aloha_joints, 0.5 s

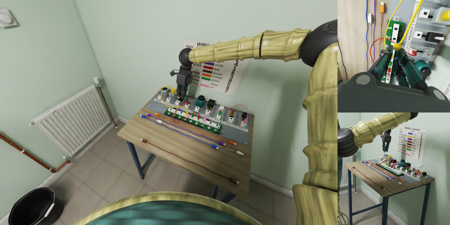R joints 116 24 55 88 -61 -67 -6, 819 -57 190, -1 6 -100, 83 -55 -4, 15. Torso joints 682. Base. Camera 132 2 685, 72 2 -69, 3 -100 0
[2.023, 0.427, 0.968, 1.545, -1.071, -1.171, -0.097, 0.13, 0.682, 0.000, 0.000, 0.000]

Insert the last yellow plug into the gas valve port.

[1.850, 0.406, 1.115, 1.302, -1.057, -0.949, -0.368, 0.07, 0.682, 0.000, 0.000, 0.000]
